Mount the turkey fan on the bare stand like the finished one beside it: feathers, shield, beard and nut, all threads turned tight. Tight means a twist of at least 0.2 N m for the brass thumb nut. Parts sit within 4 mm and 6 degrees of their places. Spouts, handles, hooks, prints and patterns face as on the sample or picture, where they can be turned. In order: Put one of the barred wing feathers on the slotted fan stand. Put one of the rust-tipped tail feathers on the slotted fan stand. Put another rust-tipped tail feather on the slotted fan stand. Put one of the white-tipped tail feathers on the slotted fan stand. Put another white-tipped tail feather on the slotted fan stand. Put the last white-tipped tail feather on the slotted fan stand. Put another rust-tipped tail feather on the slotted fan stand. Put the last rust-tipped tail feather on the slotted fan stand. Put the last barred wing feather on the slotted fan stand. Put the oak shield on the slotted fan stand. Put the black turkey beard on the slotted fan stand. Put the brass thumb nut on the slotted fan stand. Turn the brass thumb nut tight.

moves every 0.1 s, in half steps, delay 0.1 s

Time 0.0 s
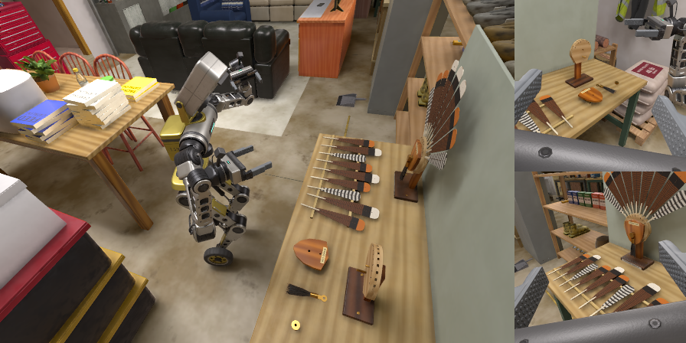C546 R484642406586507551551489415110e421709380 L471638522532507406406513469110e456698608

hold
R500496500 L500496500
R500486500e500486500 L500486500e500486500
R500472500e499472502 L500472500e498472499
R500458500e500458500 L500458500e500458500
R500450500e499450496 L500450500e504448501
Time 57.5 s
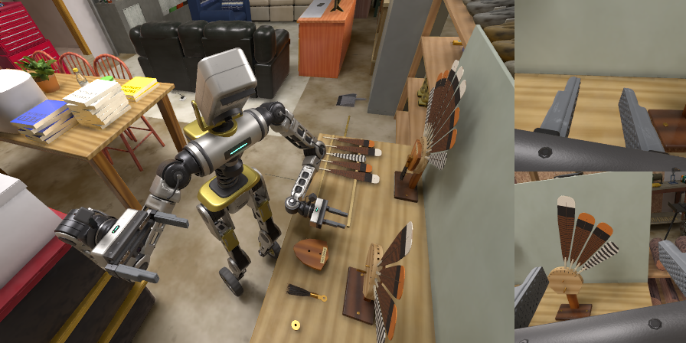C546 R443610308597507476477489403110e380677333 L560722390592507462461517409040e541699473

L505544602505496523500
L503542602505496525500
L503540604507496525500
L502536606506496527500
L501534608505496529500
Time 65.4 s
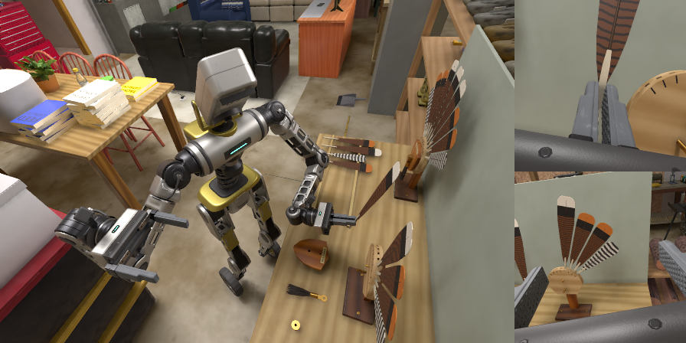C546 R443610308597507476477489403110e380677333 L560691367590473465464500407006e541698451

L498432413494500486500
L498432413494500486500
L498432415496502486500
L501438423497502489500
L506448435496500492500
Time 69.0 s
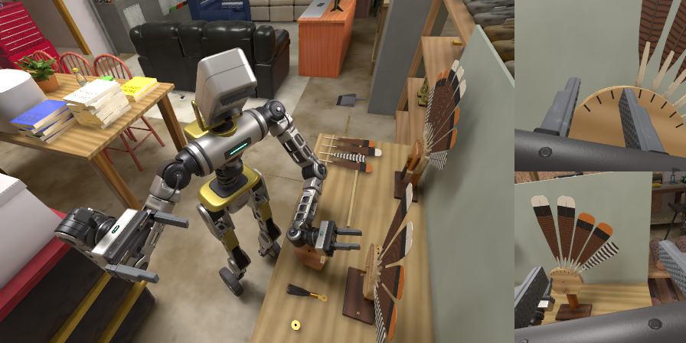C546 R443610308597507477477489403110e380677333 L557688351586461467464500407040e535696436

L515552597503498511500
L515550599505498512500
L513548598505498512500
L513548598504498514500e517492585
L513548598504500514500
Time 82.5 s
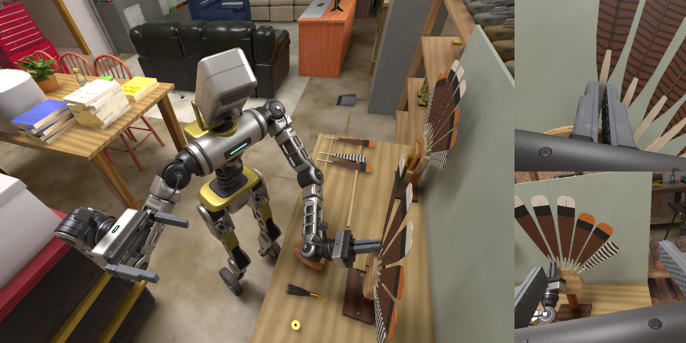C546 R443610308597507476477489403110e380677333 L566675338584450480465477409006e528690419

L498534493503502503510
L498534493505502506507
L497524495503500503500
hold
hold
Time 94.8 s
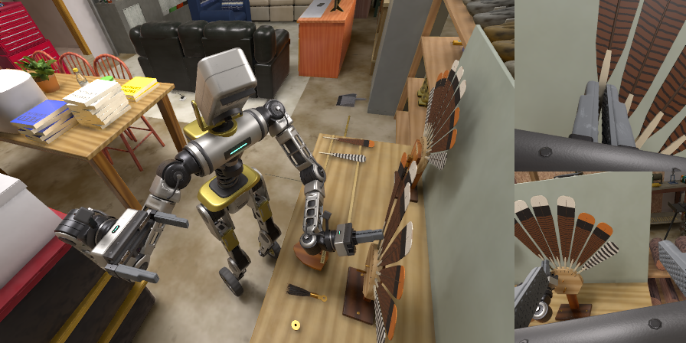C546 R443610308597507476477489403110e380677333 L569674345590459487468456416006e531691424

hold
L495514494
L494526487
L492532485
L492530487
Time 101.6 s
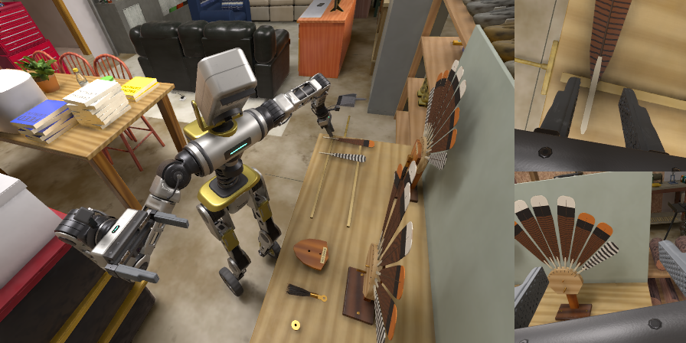C546 R443610308597507476477489403110e380677333 L583744556543589485467500406040e549643516

L501534504
L502542507500504500500
L503534505
L501522503
L500512500
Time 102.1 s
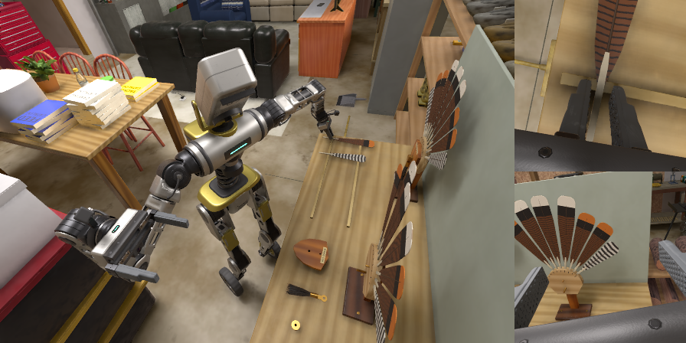C546 R443610308597507476477489403110e380677333 L584753557543589484464500407020e545651519

L500506500
hold
hold
L500500500500500500480
hold
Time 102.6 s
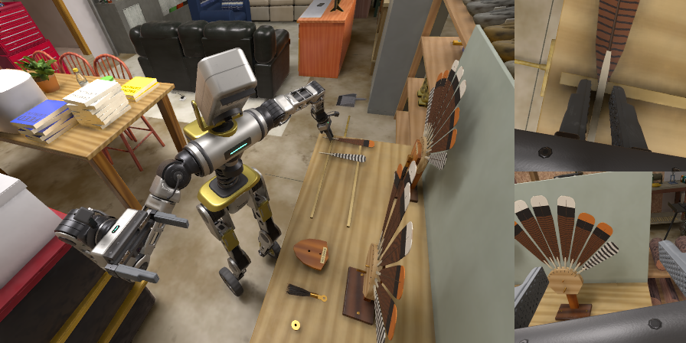C546 R443610308597507476477489403110e380677333 L584754557543589484465500406015e545653519

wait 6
L497500501
hold
hold
hold
L500488500
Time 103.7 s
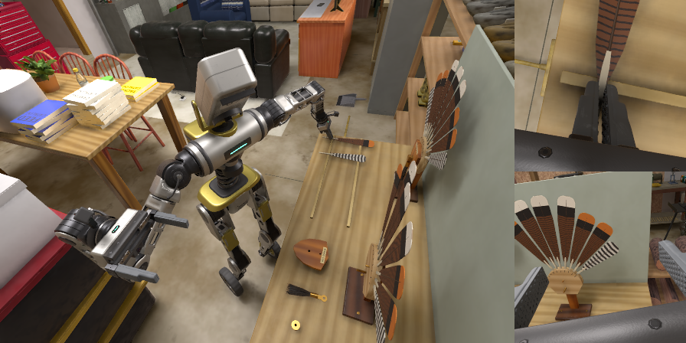C546 R443610308597507476477489403110e380677333 L584754558543589484465500406006e544653519

L501476498
L502468488497498497500
L500466473492496491500
L501474446486494485500
L501484423482492477500
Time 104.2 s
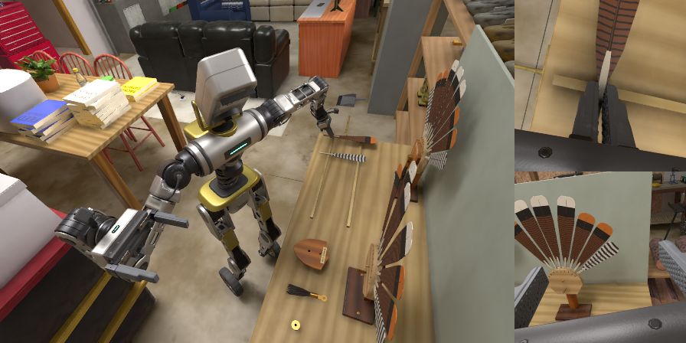C546 R443610308597507476477489403110e380677333 L584747553547586482467498406006e547646517

L502488408479490474500
L501488404477488474500
L498488401476488471500
L499484397476490471500
L498482394477490472500
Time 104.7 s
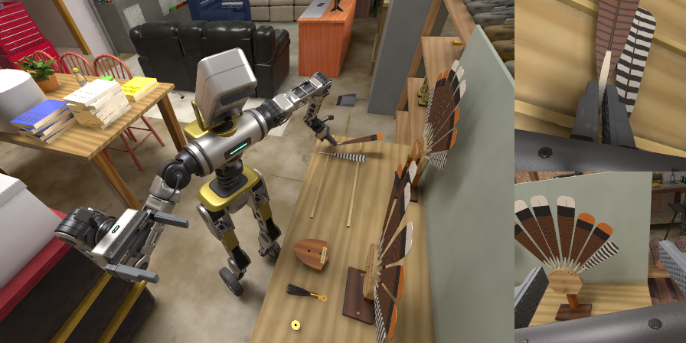C546 R443610308597507476477489403110e380677333 L583743524571564471475484404006e550640515

L499480392477490472500
L497480392475488473500
L496476394477490474500
L494474393479490474500
L495472391479490474500
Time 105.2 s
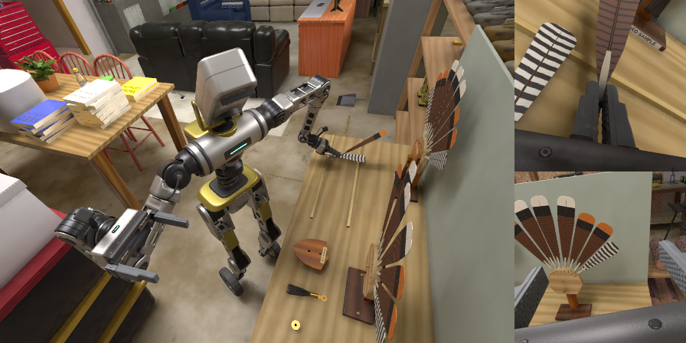C546 R443610308597507476477489403110e380677333 L582737498586540468479471407006e549643515

L494470393480490477500
L494468395480492477500
L494468395482492477500
L494466395483492480500
L493464397483494480500
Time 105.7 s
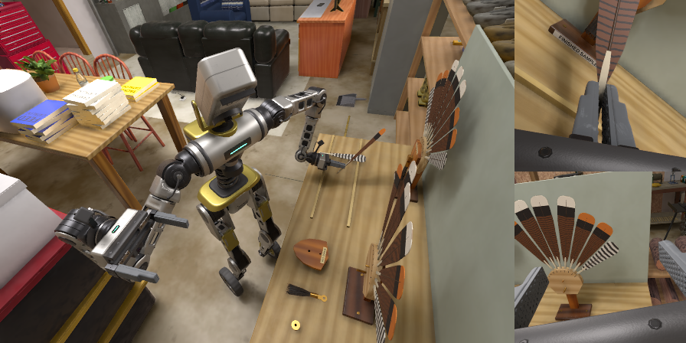C546 R443610308597507476477489403110e380677333 L580729469595515472481458411006e547656516

L491462396483494480500
L491462396485494482500e491574468
L490460398486494483500e492574458
L490458398486494483500e490574451
L492458401486494485500
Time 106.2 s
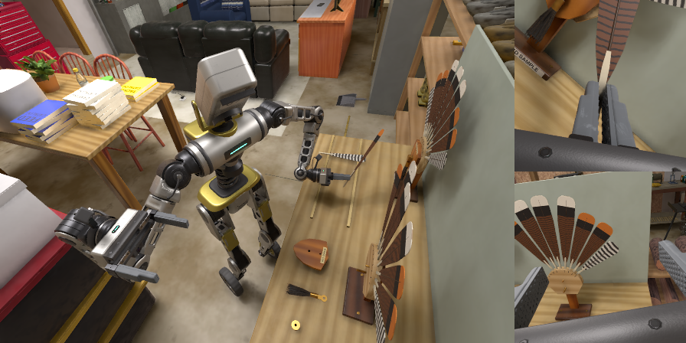C546 R443610308597507476477489403110e380677333 L577718440597495478479449417006e544676509

L492456401488494486500
L490454400490496486500
L489454402490496486500
L489452402491496489500e479554420
L491452403491496489500e479548416
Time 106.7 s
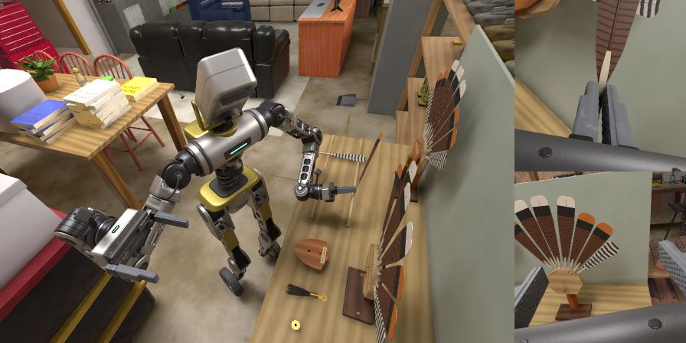C546 R443610308597507476477489403110e380677333 L574705413597480485476443422006e540695490

L490450405493496489500
L490448405492498491500
L490448405492498491500
L489448404494498492500
L489446404495498494500
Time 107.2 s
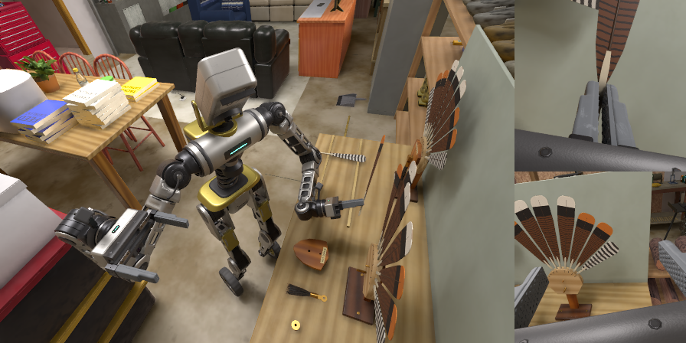C546 R443610308597507476477489403110e380677333 L571691386595470491474439425006e536704464

L490444407495498494500
L491444409495498494500
L494450414497500495500
L497458424497500497500
L507476446
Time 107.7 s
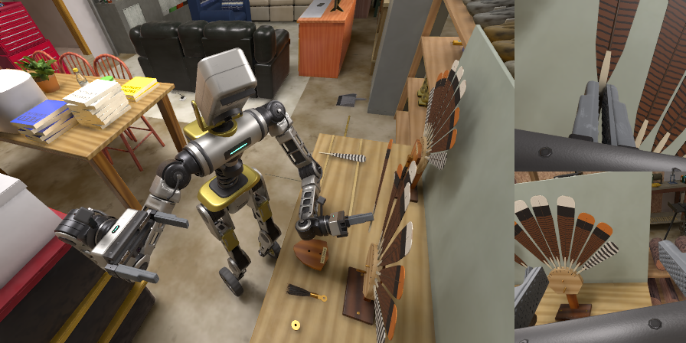C546 R443610308597507476477489403110e380677333 L568676361594465494472438427006e531700437

L515492465
L517504478
L512510483
L504514487
L499514489
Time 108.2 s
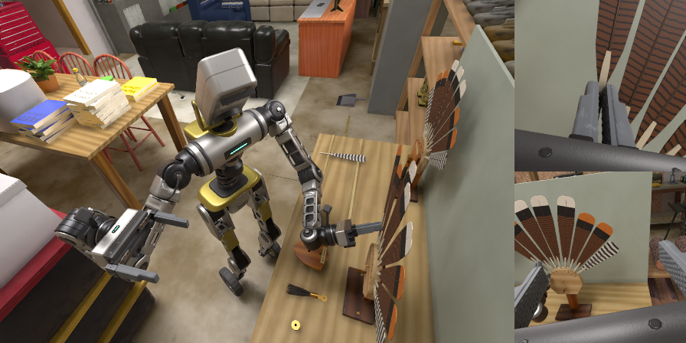C546 R443610308597507476477489403110e380677333 L572676353594465495472437427006e529696428

L497514491
L498510493
L499506496
L499502497
hold
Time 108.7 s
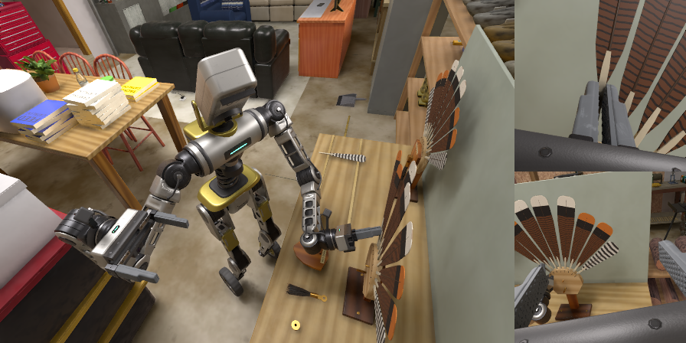C546 R443610308597507476477489403110e380677333 L571678351594465495472437427006e527696426

hold
L496510492
L494520486
L492526481
L492526481
L494518486
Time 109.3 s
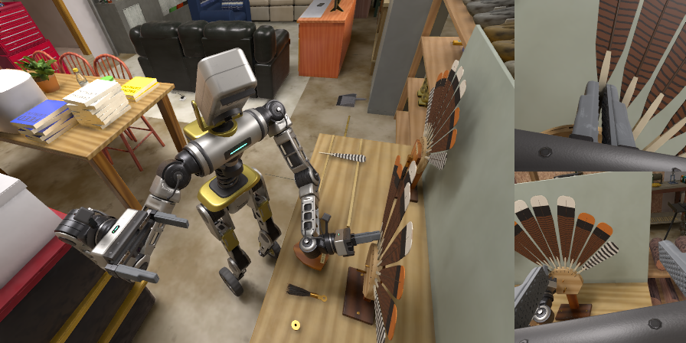C546 R443610308597507476477489403110e380677333 L570683348593465495472437427006e524695422

L496510492500500500510
L497504497500500500507
hold
hold
hold
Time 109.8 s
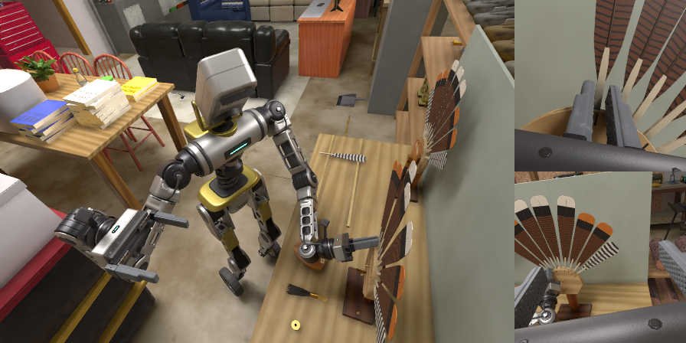C546 R443610308597507476477489403110e380677333 L569685346593465495472437427013e523694421

hold
hold
hold
hold
L487500506
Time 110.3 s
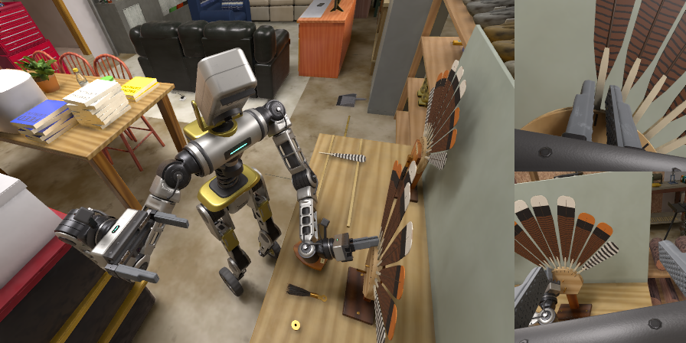C546 R443610308597507476477489403110e380677333 L569685346594465495472437427013e523694421

L473500512
L462508526502502501500e504518527
L462518540503502503527
L479536558504502508500
L494552572507504511500
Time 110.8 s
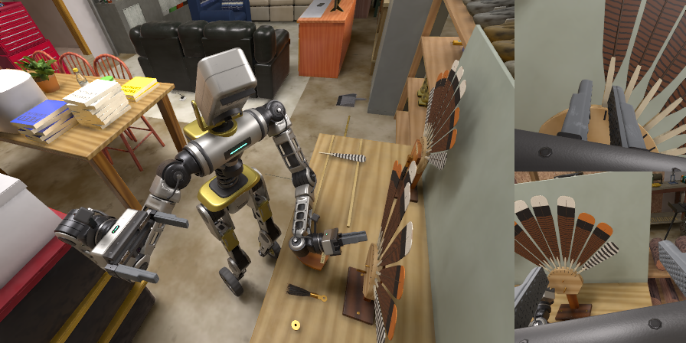C546 R443610308597507476477489403110e380677333 L561687354594467493473438427033e523698427

L504562581511504512500
L508564587511504512500
L510564587510506514500
L508562588512506514500
L507560590512506514500
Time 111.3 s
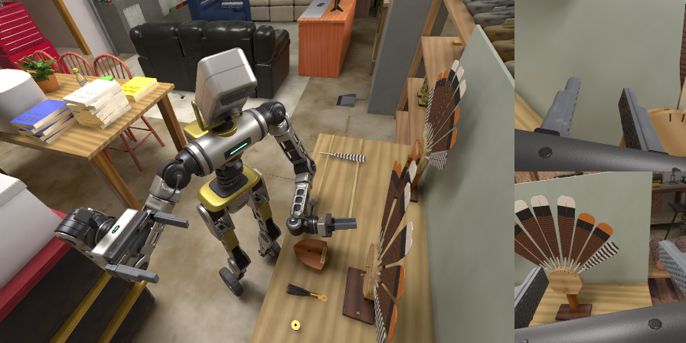C546 R443610308597507477477489403110e380677333 L563704377597480485476442422040e527707451

L509558591512506516500
L511556592514506517500
L508554593514506517500e519476592
L508552595514506517500
L508550595515506518500
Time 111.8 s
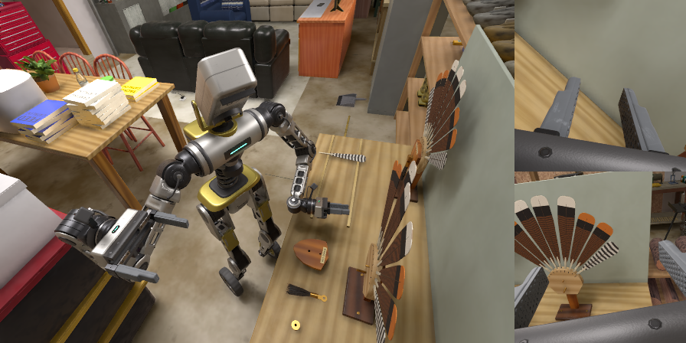C546 R443610308597507476477489403110e380677333 L565720402597497477479449416040e532705479

L507548597515506519500
L507546597515506519500
L506542599517508520500
L508540601516508522500
L507538603516508522500
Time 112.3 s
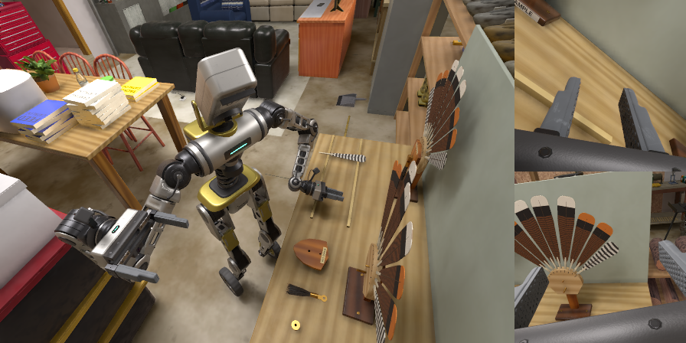C546 R443610308597507476477489403110e380677333 L568733429594519471481459411040e537690503

L505534602518508523500
L505530602518508523500
L505528604520508523500
L504526606520510523500
L504522606519510525500
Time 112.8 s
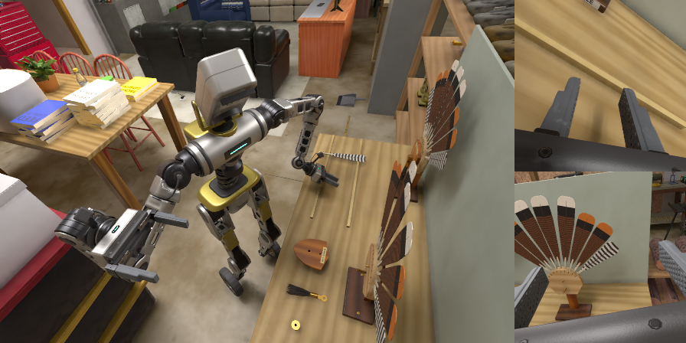C546 R443610308597507476477489403110e380677333 L569741458584544469481471406040e544665515

L501518608521510526500
L501514608521510526500
L501510609521510526500
L501506609521510528500
L501502609523510528500
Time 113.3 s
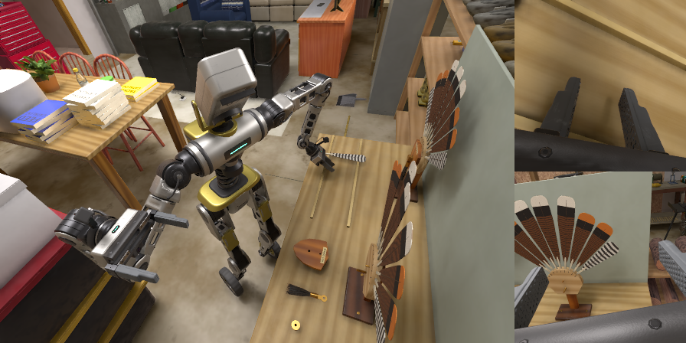C546 R443610308597507476477489403110e380677333 L570745488568568472476485404040e551641514

L501500609523510528500
L500496607523510528500
L499492602521510526500
L499490584519508521500
L498492558514506515500
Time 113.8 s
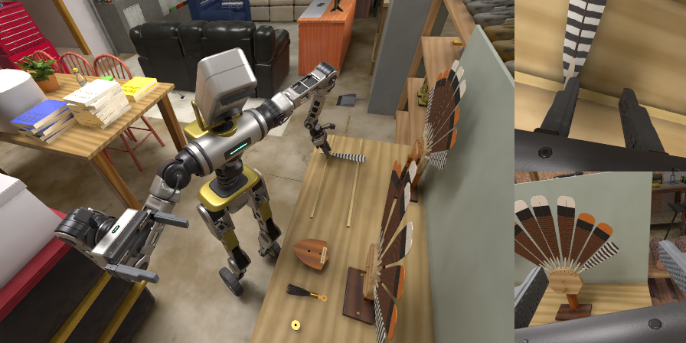C546 R443610308597507476477489403110e380677333 L571744517546587483469498405040e553627508

L501496530506504508500
hold
hold
hold
hold
hold
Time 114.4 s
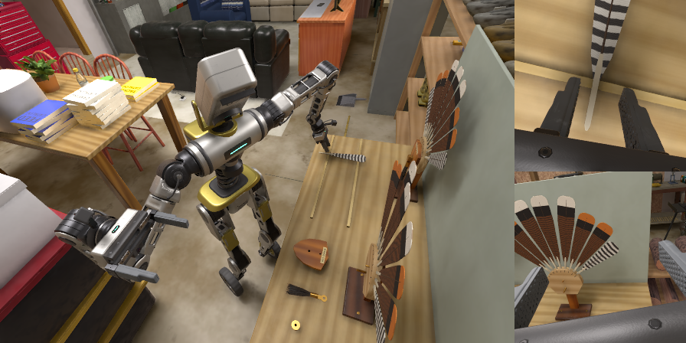C546 R443610308597507476477489403110e380677333 L571744522541590486467500406040e554626507

hold
L499502497
hold
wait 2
L502508501500500500480
L501520503
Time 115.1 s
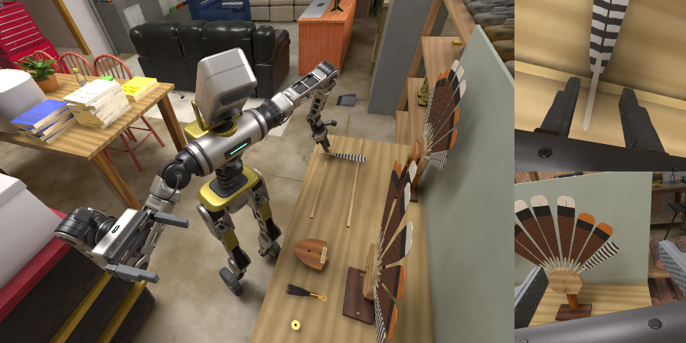C546 R443610308597507476477489403110e380677333 L570744522541590486467500406040e554626507

L501534503
L503540503
L503534503
L501522503
L500512500
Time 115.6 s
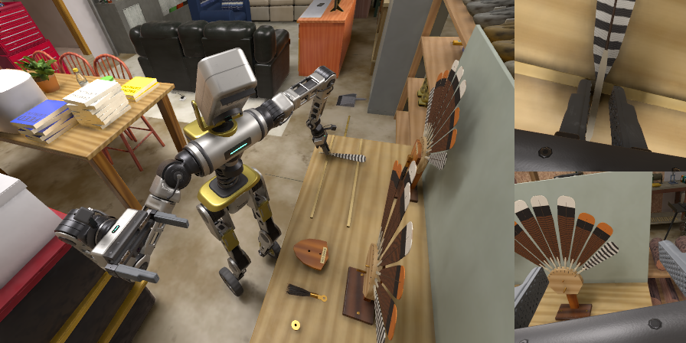C546 R443610308597507476477489403110e380677333 L571752523541590486467500406020e553633511

L500506500
hold
hold
L500500500500498500480
hold
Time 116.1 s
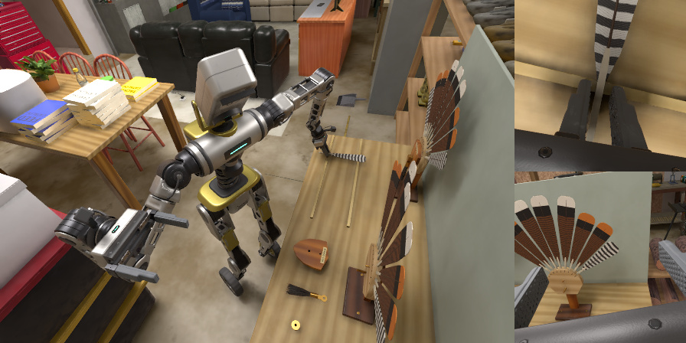C546 R443610308597507476477489403110e380677333 L571754523541590486467500406020e552635512

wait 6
L499498502
hold
hold
hold
L500490500
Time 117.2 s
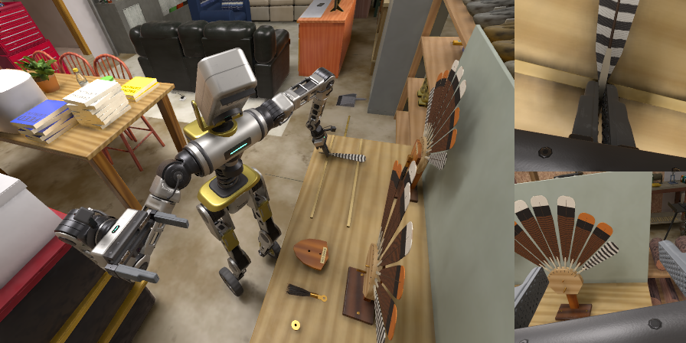C546 R443610308597507476477489403110e380677333 L571754523541590486468500405006e552634511

L501478498
L501468490497498497500
L503466478494496494500
L507474458487494488500
L509486440481490481500
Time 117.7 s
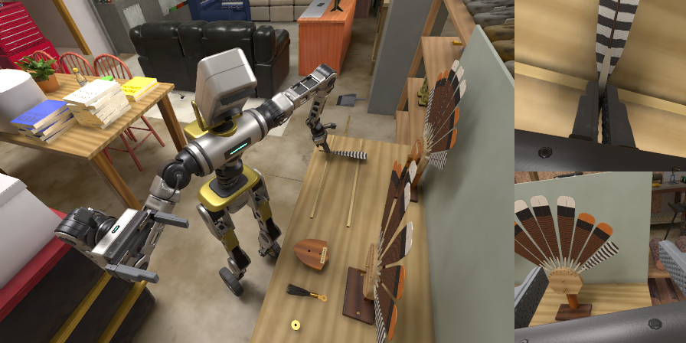C546 R443610308597507476477489403110e380677333 L571747520543589485469498405006e553629509

L508492427476486476500
L510492423476486476500
L508490421476486476500
L510488417474486475500
L508486414474486475500
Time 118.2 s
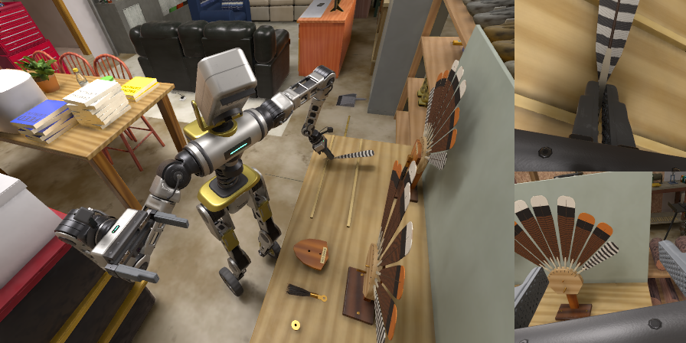C546 R443610308597507476477489403110e380677333 L573744501562574474479484404006e552633511

L508484414474486475500
L507482412474486475500
L505478411476486476500
L506476409476486476500
L504474407476486476500
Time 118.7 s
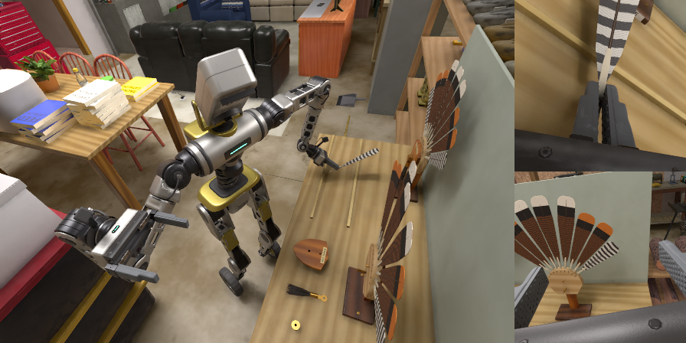C546 R443610308597507476477489403110e380677333 L575739475583547469487463408006e549649516

L504470403474486475500
L502466400474486477500
L502462400476488478500
L501460399478488476500
L501460399479488479500
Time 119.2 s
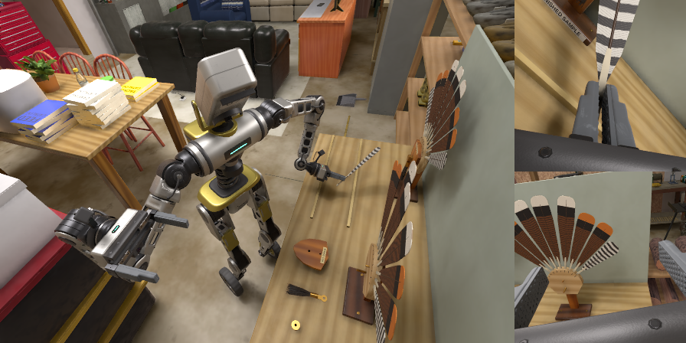C546 R443610308597507476477489403110e380677333 L576731450593523472489446416006e545668514

L498458401479488479500e484586445
L497454403481490481500
L497454403483490482500
L497452405483490482500
L494450406484492484500
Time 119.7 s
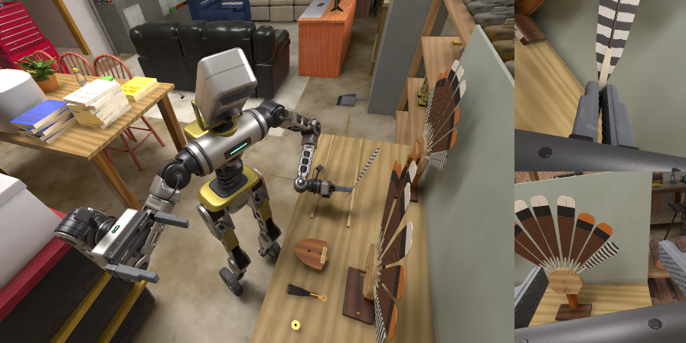C546 R443610308597507476477489403110e380677333 L575719423598501482487434426006e539691498

L494448406486494485500
L494446406486494485500
L494444408487494488500
L493442410488494490500e480526405
L491442411488494490500e478518405
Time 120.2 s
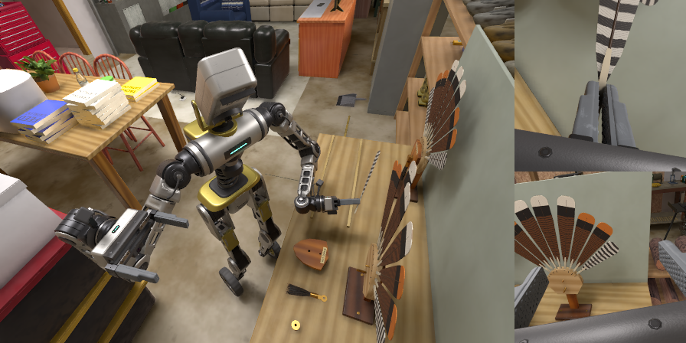C546 R443610308597507476477489403110e380677333 L573704397598485490482426435006e535703472

L491442411490494491500
L492438412492496491500
L492438413494498492500
L493446422494498494500
L498456432495498496500
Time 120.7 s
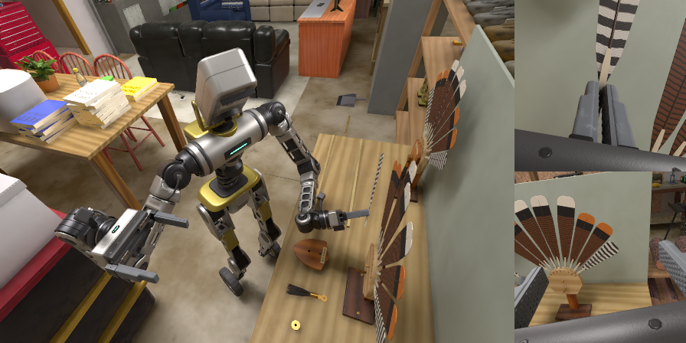C546 R443610308597507476477489403110e380677333 L571687373597476497479422441006e531704445

L508472448497500497500
L517490466
L516504478500500500500
L510508482
L503510484
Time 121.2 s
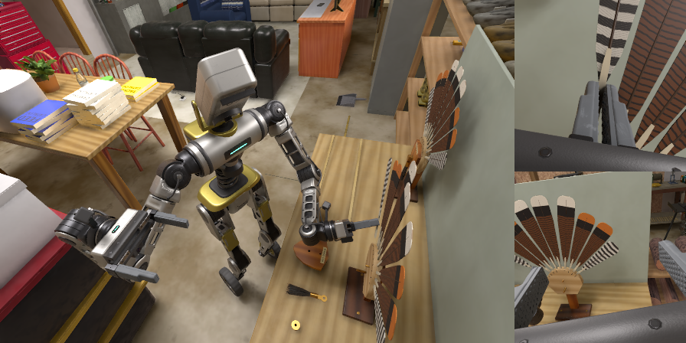C546 R443610308597507476477489403110e380677333 L573681360596473499478421443006e529699432

L500512487
L497510489
L495508490
hold
L497504495
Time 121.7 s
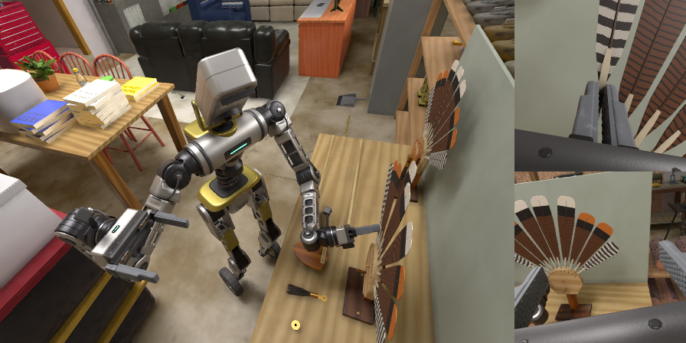C546 R443610308597507476477489403110e380677333 L573683357596473500478421443006e527698429

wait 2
L499502497
L500500500
L502498501
L505496504
L504500501
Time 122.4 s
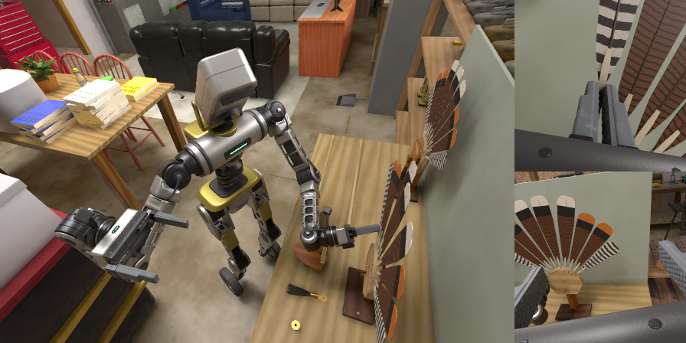C546 R443610308597507476477489403110e380677333 L573683357596474499478421443006e527698429

L501504496
L498504493
L497504495
L499502497
hold
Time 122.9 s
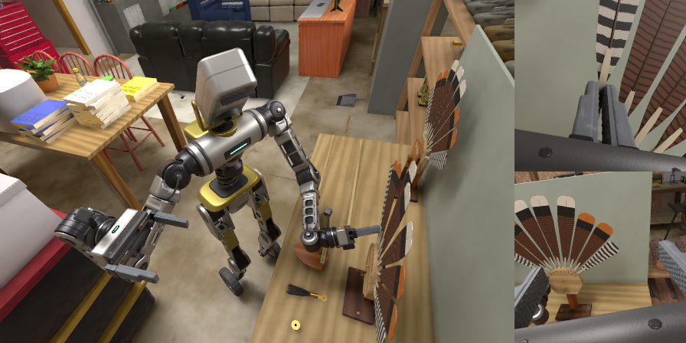C546 R443610308597507476477489403110e380677333 L573684356596474499478421442006e527698428

hold
L497502497499494496500
L493506496498490493500
L490510491497494495500
L492512487
L492516481
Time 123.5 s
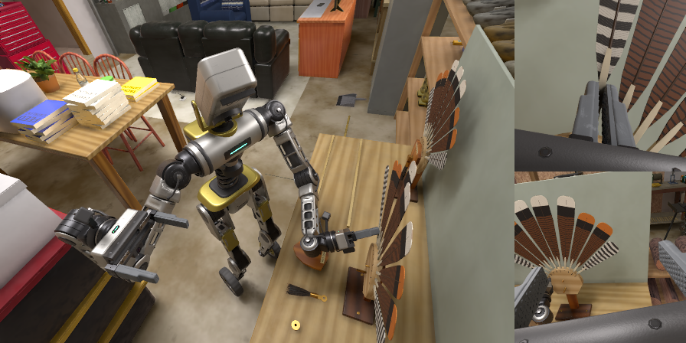C546 R443610308597507476477489403110e380677333 L572685355595470504478421443006e524696425

L491520476
L492518479
L490518478501502503510
L492516481503502503507
hold
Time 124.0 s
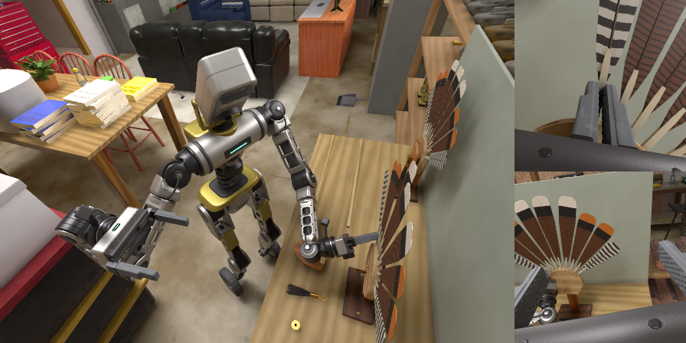C546 R443610308597507476477489403110e380677333 L571688351595470505478421443016e521694420

L500500500500502500500
hold
hold
hold
hold
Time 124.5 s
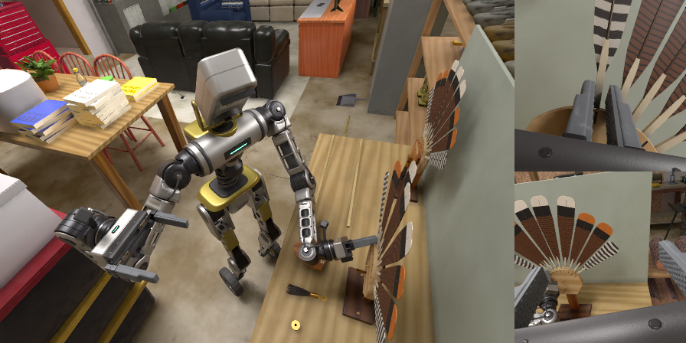C546 R443610308597507476477489403110e380677333 L570689350595470504478421443013e520694419

L503498503
L502494507
L501494509
L502496507
hold
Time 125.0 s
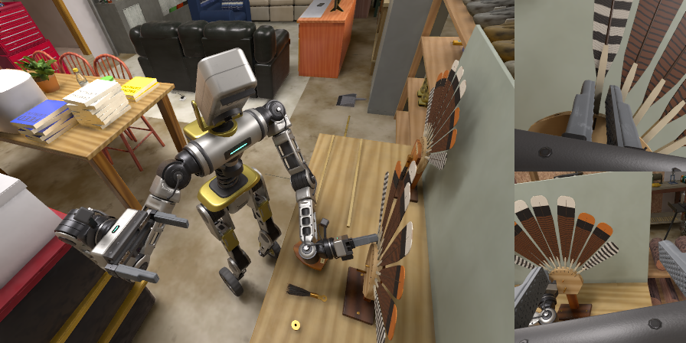C546 R443610308597507476477489403110e380677333 L570688351595470504478421443013e521695420

hold
L500500500500500500487
hold
hold
hold
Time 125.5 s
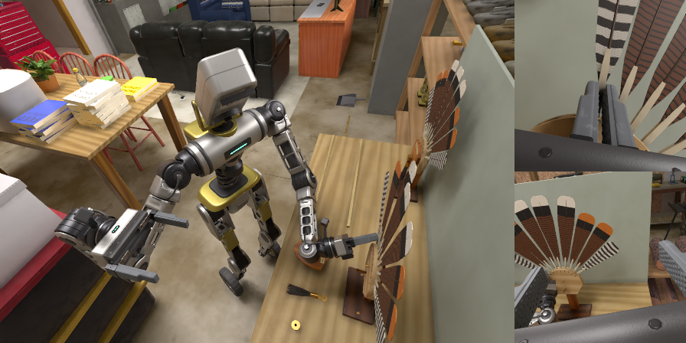C546 R443610308597507476477489403110e380677333 L571688352595470504478421442006e522695421

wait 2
L499502497
L497504495
L496506492
L497508491
L497508491500500500510
L497502495500500500507
